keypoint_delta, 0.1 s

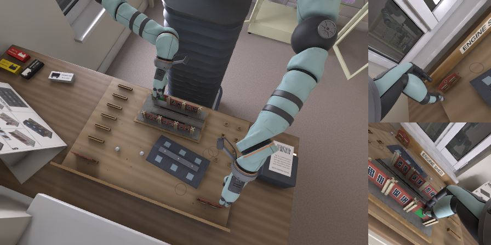R -61 677 411, 0 100 -10, -39 -9 -92, 0, tips 12 34 105, 16 44 106, 4 46 105. L 143 610 41, 0 100 0, 33 0 94, 20, tips 13 -17 104, 13 -62 106, 6 -36 62. Base. Camera 758, 4 92 40, 100 -4 0

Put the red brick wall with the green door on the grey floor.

R499508500501500500501500500t502514495i500489496m500497499 L500500500501500505498500496t500500500i500500500m500500499 B500500500
